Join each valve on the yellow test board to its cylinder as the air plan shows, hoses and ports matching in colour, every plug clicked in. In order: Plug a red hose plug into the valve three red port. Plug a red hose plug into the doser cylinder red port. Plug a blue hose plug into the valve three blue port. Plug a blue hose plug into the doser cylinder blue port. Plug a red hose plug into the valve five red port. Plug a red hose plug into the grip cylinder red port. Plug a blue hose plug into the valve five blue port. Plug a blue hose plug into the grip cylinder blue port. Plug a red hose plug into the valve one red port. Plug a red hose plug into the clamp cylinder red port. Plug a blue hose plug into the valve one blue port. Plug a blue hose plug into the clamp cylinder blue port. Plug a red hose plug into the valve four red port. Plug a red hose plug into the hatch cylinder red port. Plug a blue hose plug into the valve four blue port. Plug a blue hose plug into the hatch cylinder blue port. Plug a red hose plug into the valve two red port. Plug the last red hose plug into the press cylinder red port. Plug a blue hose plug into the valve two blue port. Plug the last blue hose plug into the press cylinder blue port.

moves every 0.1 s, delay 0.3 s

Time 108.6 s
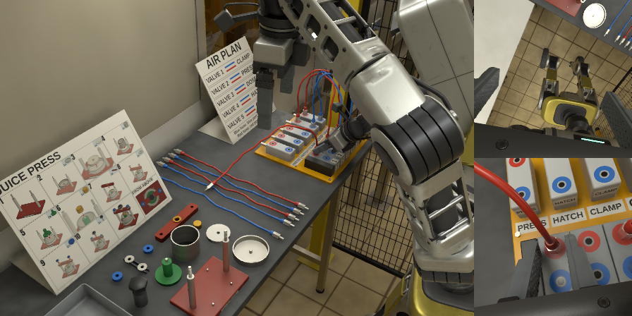C537 R566724559444573539557500582026e662655549 L517602418500600500535500594110e555581366

R528477478487494497500
R514483479486499492500
R501490480487506486500
R495493481488510482500
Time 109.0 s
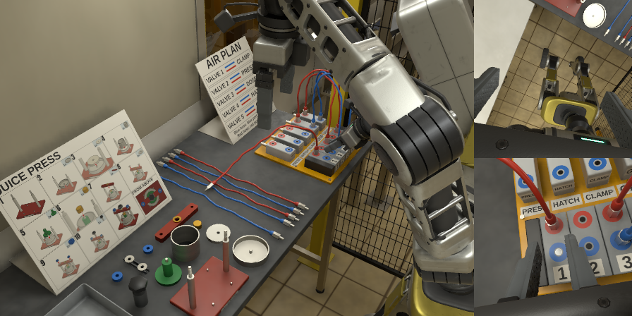C537 R575717552444575534555503583026e674653541 L517602418500600500535500594110e555581367

R494493481489512481500
R488492476491515483500
R479492470491519485540
R468493469488523486540
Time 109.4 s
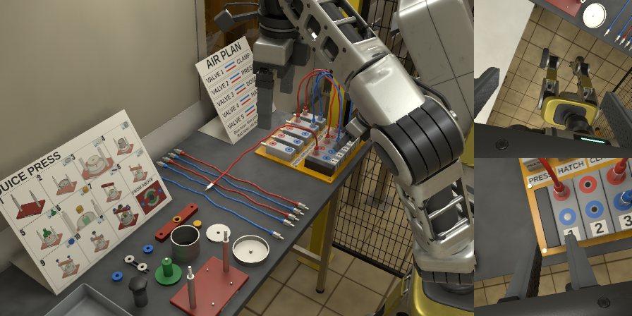C537 R578711544461590521562509578026e670649545 L517602418500600500535500594110e555581367

R459493470484525487540e420489513
R451493472485526491500
R446493476490526496500
R445495478492526498500
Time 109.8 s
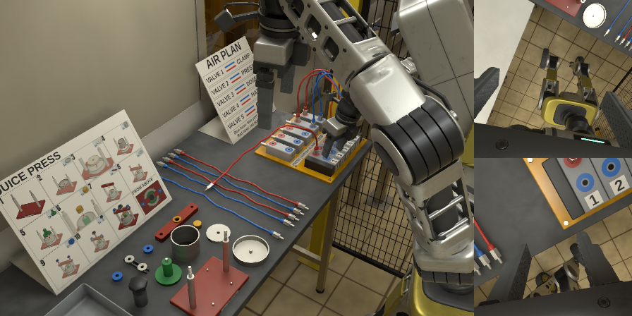C537 R570708532488598512582503557065e640647558 L517602418500600500535500594110e555581367

R444495480493526499500
R444496482493527500500
R444497486493527501500e459499484
R445501495492528503500e467502485
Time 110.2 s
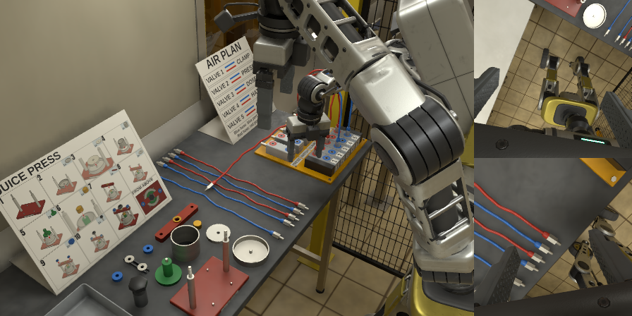C537 R547705521499600497598501520075e611644557 L517602418500600500535500594110e555581366

R447504504492528505500e475504487
R452509514491528506500
R456511522491527507500
R459513528492526508500
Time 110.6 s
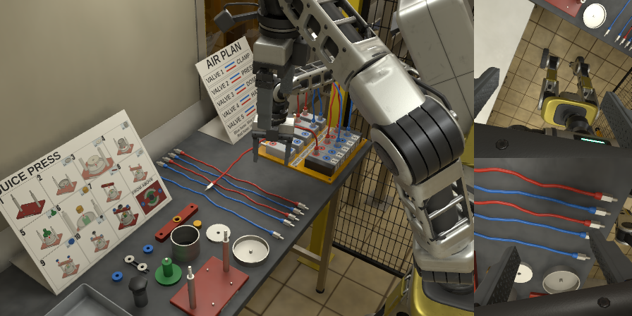C537 R523704515496599486598501478075e591644550 L517602418500600500535500594110e555581366

R462514531492525508500
R463514531492524508500
R463514532493524509500
R464514532493525509500
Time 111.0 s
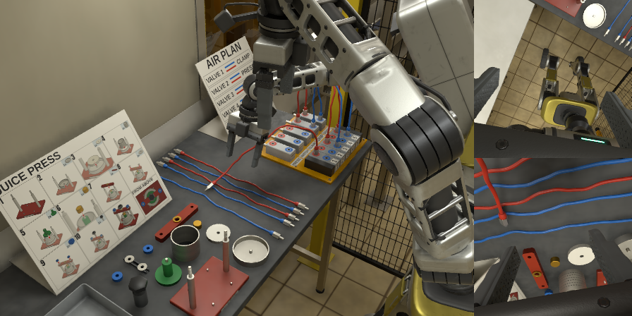C537 R503708522480595478581503441075e585648547 L517602418500600500535500594110e555581367

R466513530493523508500
R479509520496514505500
R494504509500505502500
hold
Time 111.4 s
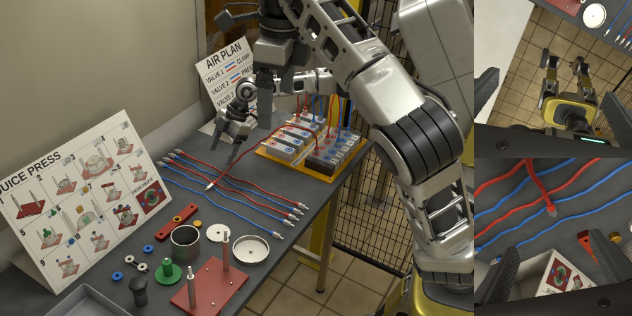C537 R487713535461589477553501415075e580655542 L517602418500600500535500594110e555581367

hold
hold
hold
R499500501
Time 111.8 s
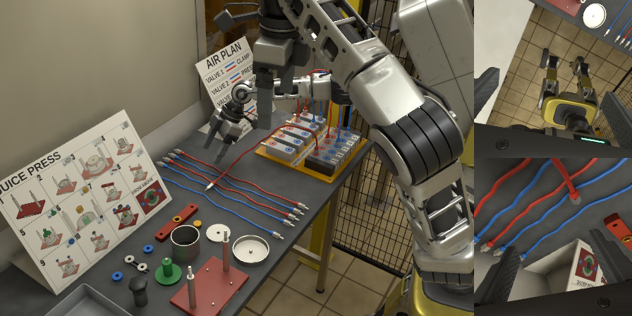C537 R482715540455587479542499409075e577657540 L517602418500600500535500594110e555581367

R499500501
hold
hold
R502511490500494500460
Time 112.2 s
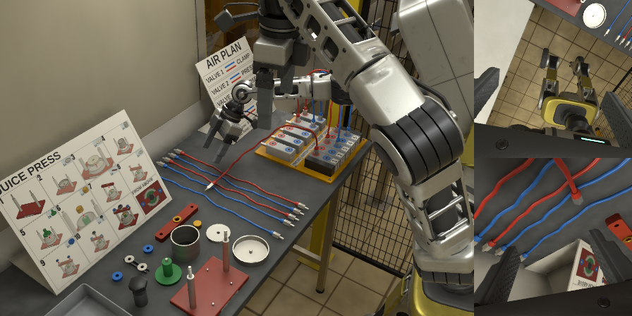C537 R481715540455587479542500409075e577657540 L517602418500600500535500594110e555581367

R505521481501487499460
R505525478501485498473
R505525481501487498500
R504526487500492499500
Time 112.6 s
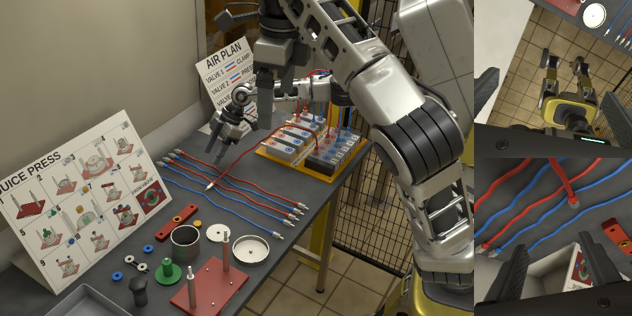C537 R482719537456587476548500412039e576658539 L517602418500600500535500594110e555581367

R503526495500497500500
R502521499500499500500
R501515501
R500509500
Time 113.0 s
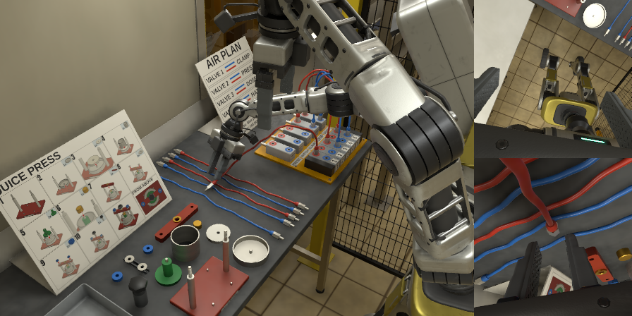C537 R484730530462588471561500421027e574664535 L517602418500600500535500594110e555581367

R500505500
hold
R500501501
R500500500500500500473
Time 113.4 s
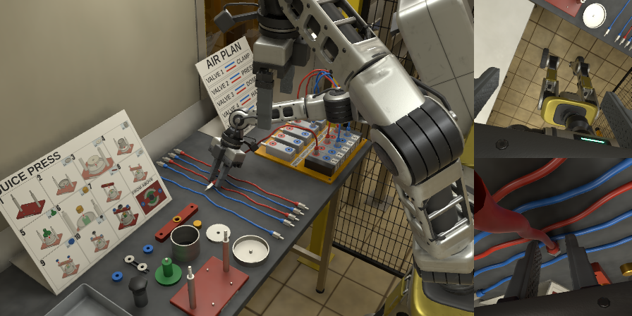C537 R484736530463588470562500421027e573668533 L517602418500600500535500594110e555581367

hold
R500500500
hold
hold
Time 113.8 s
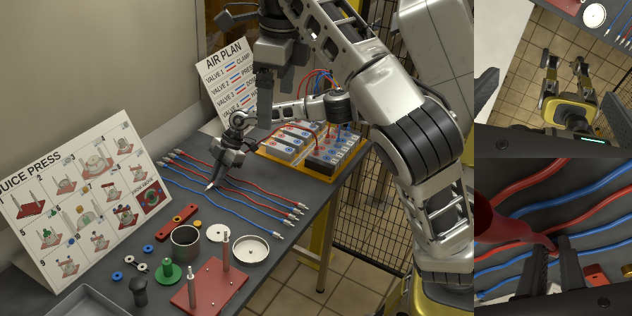C537 R484736530463588470562500421013e573668532 L517602418500600500535500594110e555581367

hold
hold
hold
R500500499
hold
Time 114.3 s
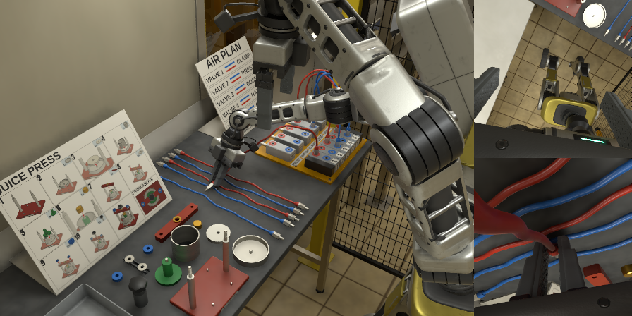C537 R484736531463588471562500421012e573668532 L517602418500600500535500594110e555581367

hold
hold
R501487501
R504474503502499499500
R514469514508497493500
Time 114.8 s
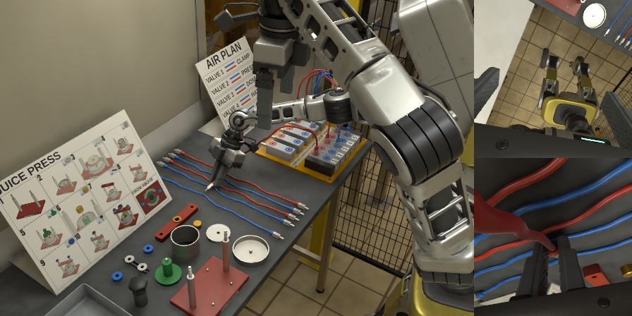C537 R484736530463588471562500421012e573668532 L517602418500600500535500594110e555581367

R526471524514496486500
R533473531518495482500
R537476535520494481500
R539477536521493480500
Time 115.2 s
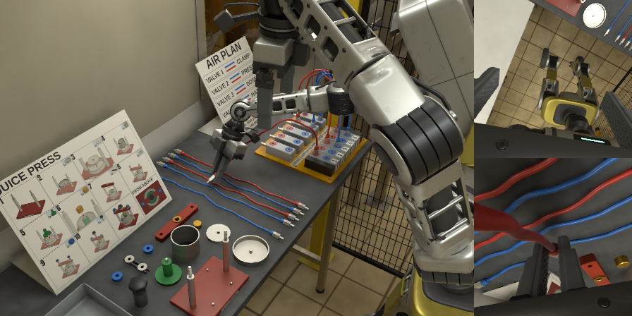C537 R487727533467591475563501423012e575662537 L517602418500600500535500594110e555581367

R539478536521493479500
R538480536520494480500
R537483536519494482500e504483503
R537489537516495485500e508487507
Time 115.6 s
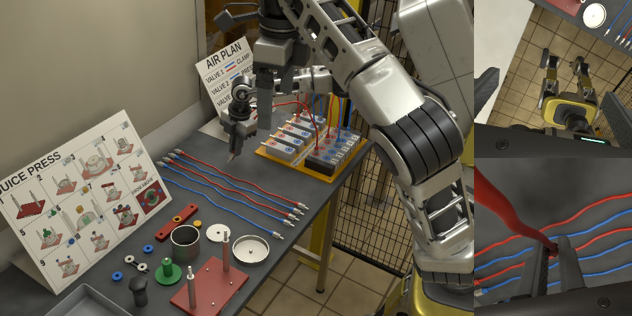C537 R502716547494600501571505429012e577650540 L517602418500600500535500594110e555581367

R536495537513496487500
R534500537510497490500
R533503537508498492500
R533505537508498493500
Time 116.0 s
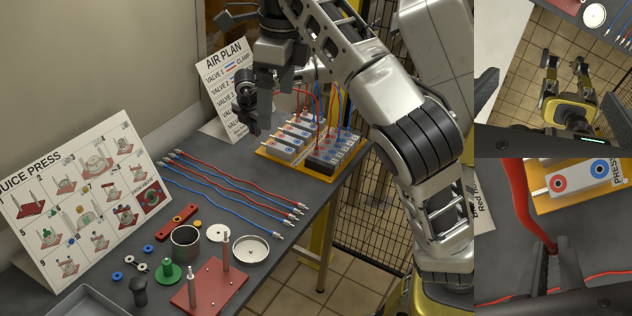C537 R519709563518594529578504437012e579643542 L517602418500600500535500594110e555581367

R532505536508498493500
R531505535506498493500
R528506533505498495500
R523508529504499497500
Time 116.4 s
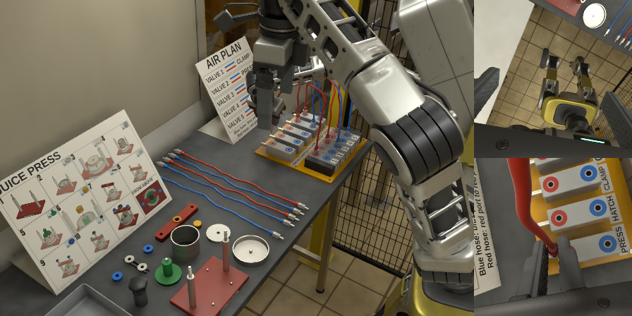C537 R534710579529586542580502440012e586643548 L517602418500600500535500594110e555581366

R517510522
R509513513
R503515504
R500514500
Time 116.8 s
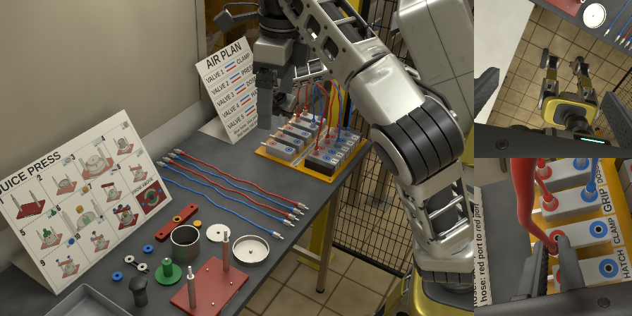C537 R546713594534580549582500443012e593645551 L517602418500600500535500594110e555581366

R499511500
R500506499
R499504500
hold
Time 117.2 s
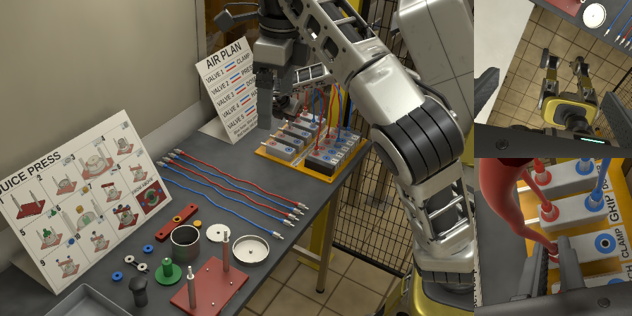C537 R548719597535579550582500442012e593648552 L517602418500600500535500594110e555581366

hold
R499508500
R500513500
R500515500
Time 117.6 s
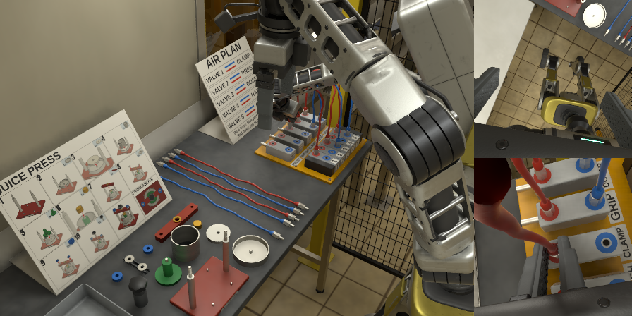C537 R548720597535579550582500442012e593648551 L518602418500600500535500594110e555581366

R500518500
R500517501
hold
hold
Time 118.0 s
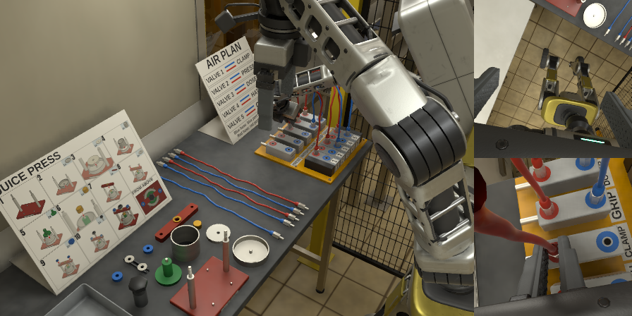C537 R548722597535579551582501442012e592649551 L518602417500600501535500594110e555581366

hold
hold
hold
R500507501
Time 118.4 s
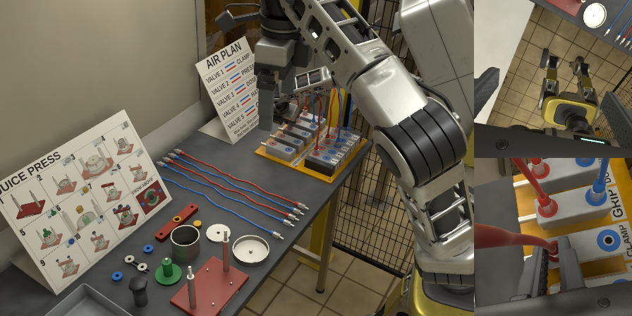C537 R548723597535579551582501442012e591650550 L518602417500600501535500594110e555581366

R500503501498499501510
R500502500498499501509
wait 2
R499497498
R491489488
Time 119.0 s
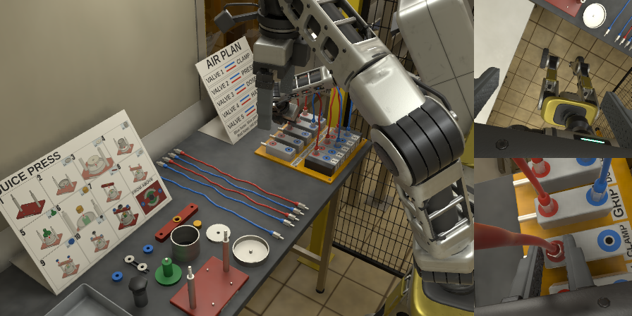C537 R548724597535580550582500443021e592650551 L517602418500600500535500594110e555581366

R482480476499500501500
R474478467495497503500
R469480463490495505500e493486495
R466484460485493508500e493488496
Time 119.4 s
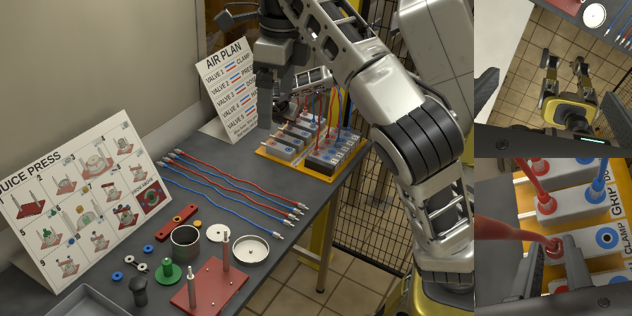C537 R547722595534580549582500443021e592649551 L517602418500600500535500594110e555581366

R465487458482491509500e496493497
R467491455480488508500e496496497
R472494451479485505500
R481499447479481501500
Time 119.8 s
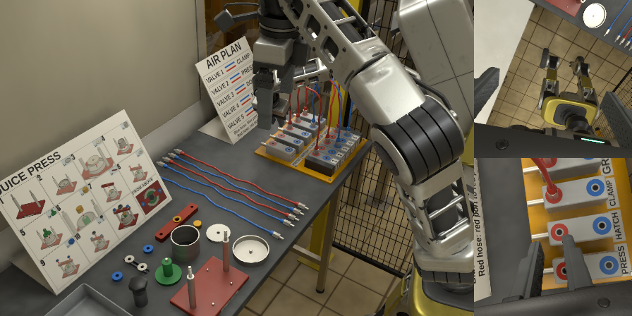C537 R534713579524588540586499449021e589643549 L517602418500600500535500594110e555581366

R490504445479478498500
R496507444479476496500
R498508443479475494500
R498509443479475494500
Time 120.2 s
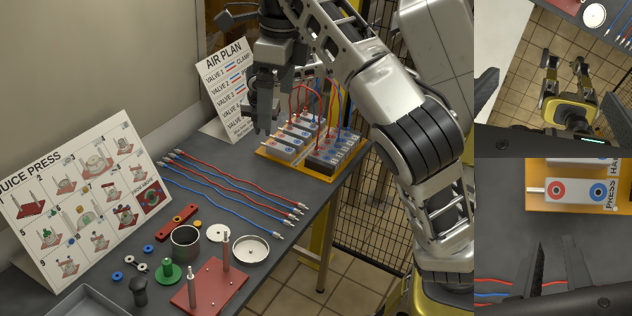C537 R522710557511598515595493471021e587643548 L517602418500600500535500594110e555581366

R498508443479475494500
R499508443479474494500
R499509443479474495500
R499509444479475495500
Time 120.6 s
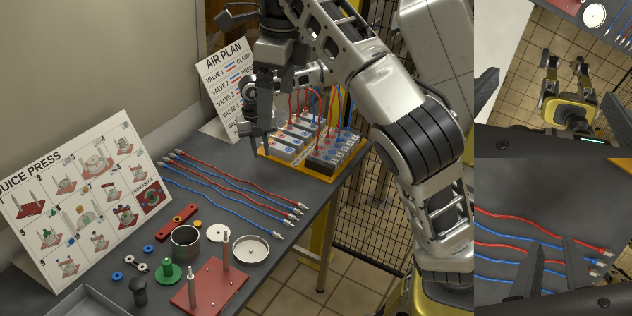C537 R520713533518598488598483512021e581647544 L517602418500600500535500594110e555581366

R498508444479475494500
R498509444479475494500
R499511448481477495500
R499518464487484497500
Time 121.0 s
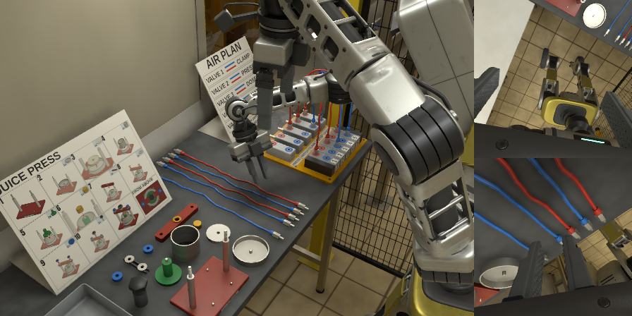C537 R520717507535588469583486553021e571655534 L517602418500600500535500594110e555581366

R500523481493491498500
R501516493
hold
R499501501
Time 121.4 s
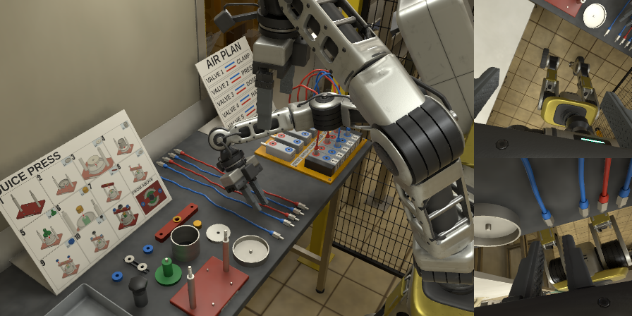C537 R519722486553575461561499579021e560664514 L517602418500600500535500594110e555581366

hold
hold
R506507496
R513515492
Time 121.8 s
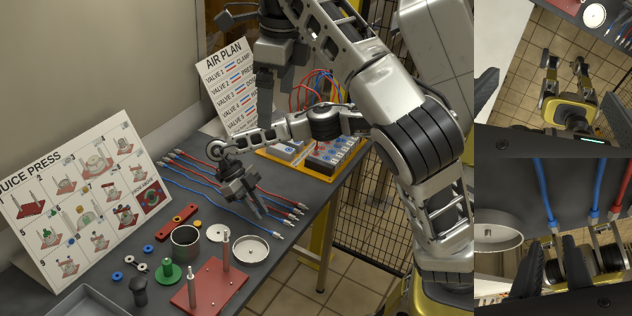C537 R519726485555574461558500581021e559666509 L517602418500600500535500594110e555581366

R516518490
R515517490500501500500
R510516493
R505514496
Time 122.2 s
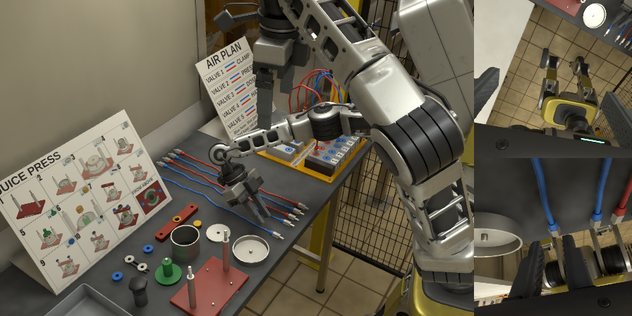C537 R522730483555574461558500581021e560668513 L517602418500600500535500594110e555581366

R502509498
R501505499
R500503500
R500501500
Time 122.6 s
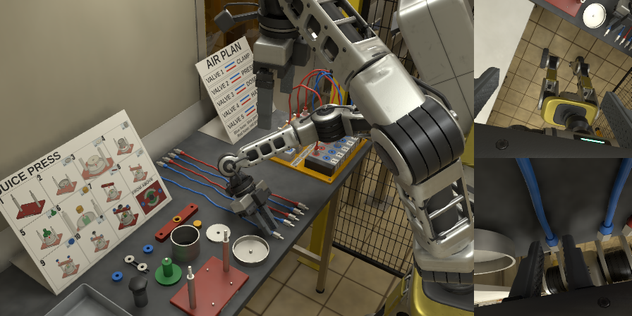C537 R526737480554574460559500581021e563672516 L517602418500600500535500594110e555581366

hold
hold
R500500500500500500479
hold
R500501500
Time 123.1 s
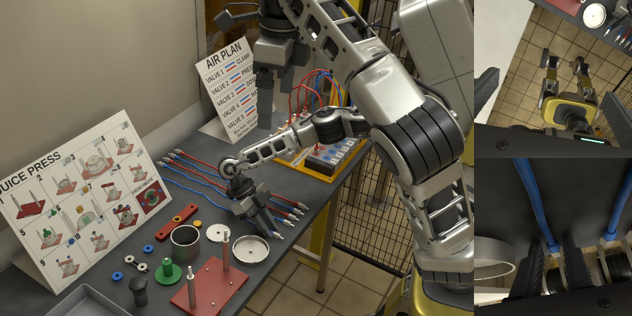C537 R527738479554574460559500581021e563673515 L517602418500600500535500594110e555581366

hold
hold
hold
R501487500500500501500e501489511
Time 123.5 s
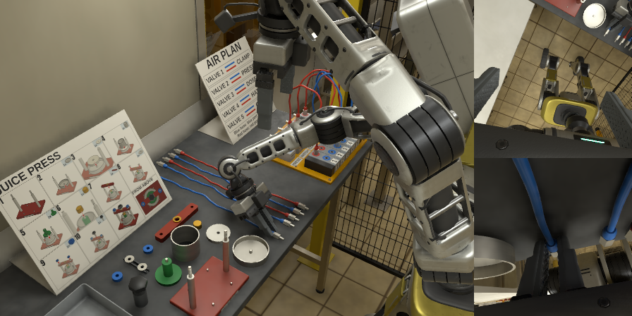C537 R527738479554574460559500581011e563672515 L517602418500600500535500594110e555581366

R502472501501500502500
R506465504504500506500
R512465506507499510500
R516464508509499512500
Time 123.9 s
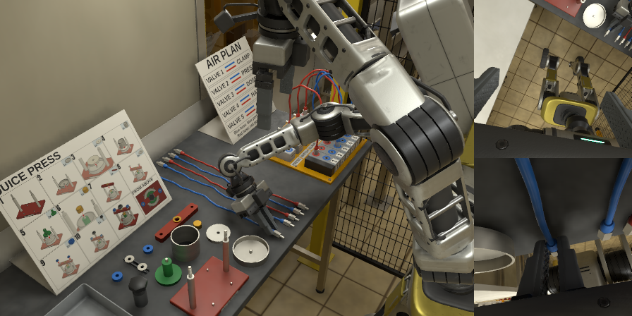C537 R527734479553575461559500581011e563671517 L517602418500600500535500594110e555581366

R520462510510499514500
R523461513512499516500
R528463520513499519500
R533468529514499521500
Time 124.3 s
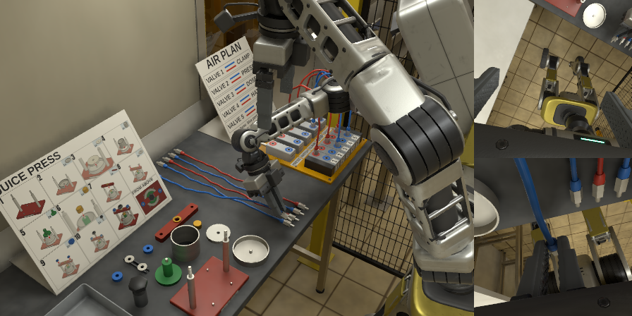C537 R532718482541586471558500581011e570659532 L517602418500600500535500594110e555581366

R537479538514499520500
R538491544514500518500
R537501547513500516500
R537505548511500514500
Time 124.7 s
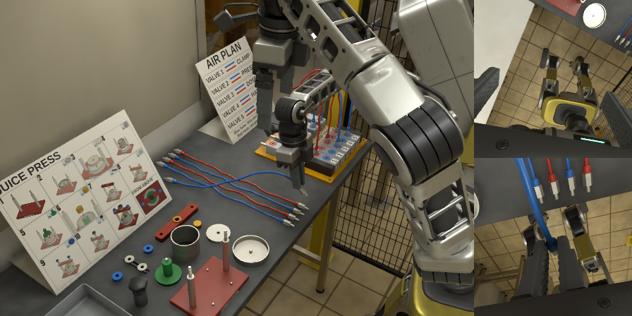C537 R545703493512599490558501582011e586645547 L517602418500600500535500594110e554581366

R537507549508500511500
R536508549506499508500
R533508549503499508500
R530509549500498511500
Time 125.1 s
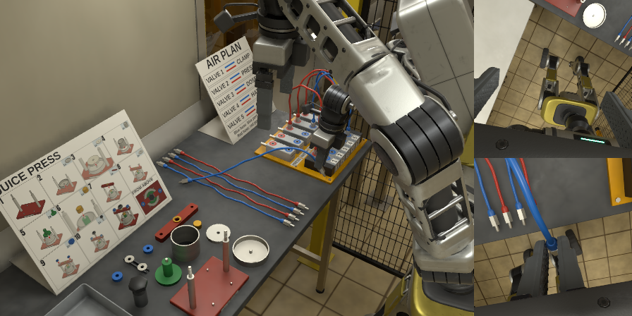C537 R561704513488599507558501582011e616644558 L517602418500600500535500594110e555581366

R524512546502496519500e590506461
R517513543506496528500e583505450 Le500500501
R509511537512498528500e562509452
R499509531517502522500e531517470
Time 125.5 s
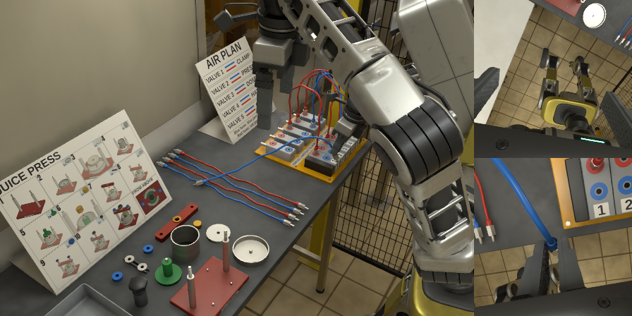C537 R575708535472595510555508583011e654648554 L517602418500600500535500594110e555581366

R491510525519506516500e509523488
R488513517515507509500e496524501
R489514509510507503500e486522509
R493510505505505500500e487513509
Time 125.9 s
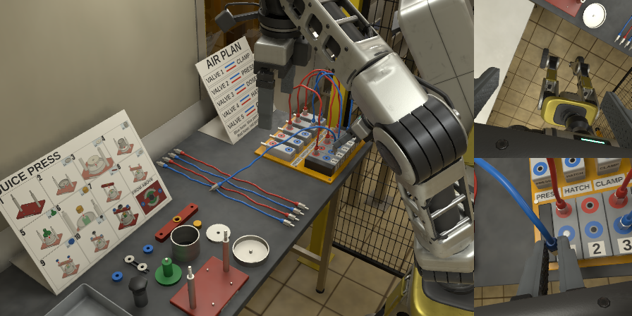C537 R578713550440576527550509586011e680652536 L518602418500600500535500594110e555581366

R497504502e494505504
hold
hold
hold
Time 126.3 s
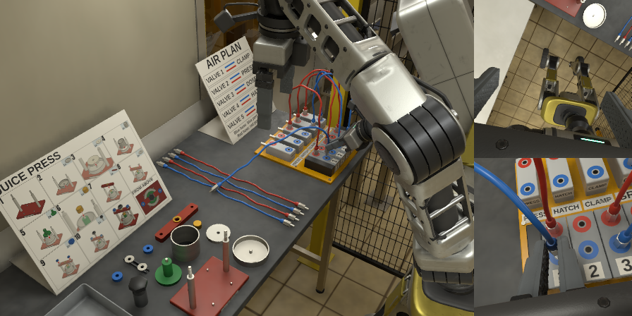C537 R574717554440568541557501582011e676661538 L517602418500600500535500594110e555581367

hold
hold
hold
hold
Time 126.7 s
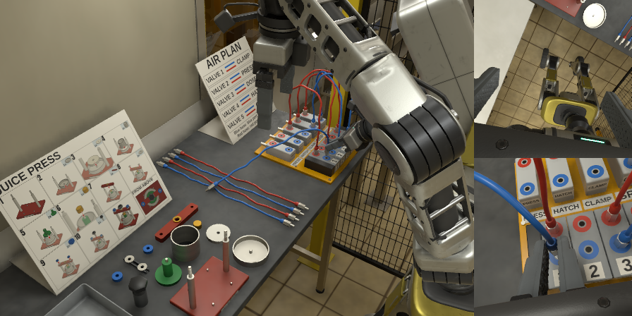C537 R574718554440568541557501582011e676661538 L517602418500600500535500594110e555581367

hold
hold
hold
hold
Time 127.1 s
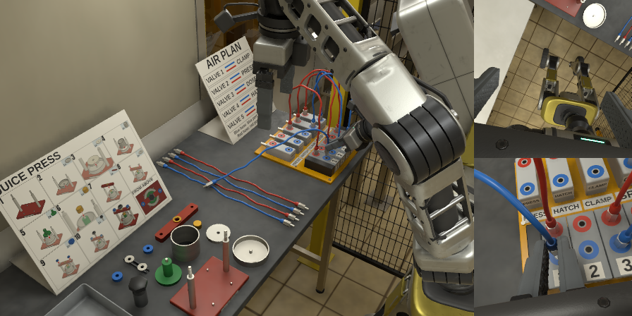C537 R574718554440568541557501582011e676661538 L517602418500600500535500594110e555581367

R500500500500492499500
R500500500499486498500
R501500500499490499500
R500499500
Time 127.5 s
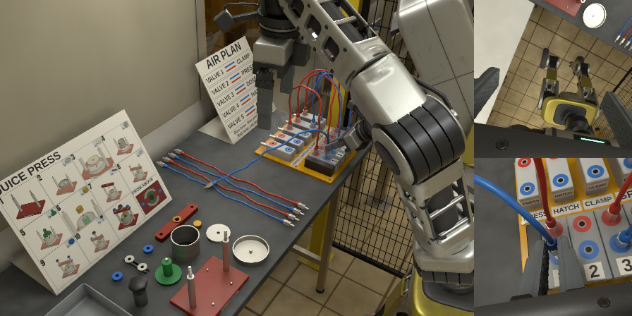C537 R574718553439569540556501583011e676661538 L517602418500600500535500594110e555581367

hold
hold
hold
hold
